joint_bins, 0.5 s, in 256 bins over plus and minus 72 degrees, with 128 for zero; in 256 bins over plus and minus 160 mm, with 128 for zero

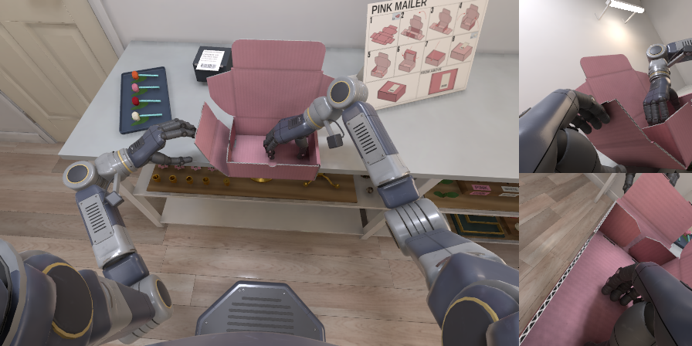R joints 19 46 -44 72 65 -89 -61, 509 -48 17, 1 0 -100, 0 100 0, 63, tips 16 7 124, 21 85 125, 4 84 124, -13 86 122, -28 88 109. L joints 33 11 3 88 93 -91 -70, 465 198 89, 38 -75 -54, -44 37 -82, 56, tips 15 -11 125, 21 -82 125, 4 -83 126, -12 -83 122, -27 -85 109. Torso joints 476. Base. Camera 97 5 564, 53 3 -84, 5 -100 0

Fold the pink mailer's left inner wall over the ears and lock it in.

128 128 128 128 128 128 128 160 128 128 128 128 128 128 128 128 128 128 128 128 128 128 128 122 155 119 111 122 111 122 151 128 128 128 128 128 129 128 128 128 128 128 128 128 128 128 128 128 128 128
